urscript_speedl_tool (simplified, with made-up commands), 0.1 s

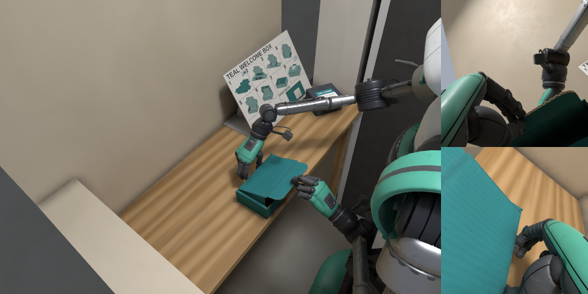R 5 860 727, 1 100 0, -75 0 -66, 45, tips 13 17 124, 23 77 125, 6 77 126, -10 40 66, -21 39 60. L 136 793 615, -74 24 63, 19 97 -15, 0, tips 15 -40 124, 23 -52 125, 7 -52 125, -10 -42 56, -22 -41 51. Base. Camera 910, -9 70 71, 99 13 0

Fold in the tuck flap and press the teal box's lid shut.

right: speedl(in_tool([0.000, 0.000, 0.000, 0.00, 0.00, 0.00]), a=5)
right: rq_move(135)
right: set_thumb([0.000, 0.000, 0.000])
right: set_index([0.000, 0.000, 0.000])
right: set_middle([0.000, 0.000, 0.000])
right: set_ring([0.000, 0.000, 0.000])
right: set_little([0.000, 0.000, 0.000])
left: speedl(in_tool([0.000, 0.000, 0.000, 0.00, 0.00, 0.00]), a=5)
left: rq_move(255)
left: set_thumb([0.000, 0.000, 0.000])
left: set_index([0.000, 0.000, 0.000])
left: set_middle([0.000, 0.000, 0.000])
left: set_ring([0.000, 0.000, 0.000])
left: set_little([0.000, 0.000, 0.000])
set_base([0.000, 0.000, 0.00])
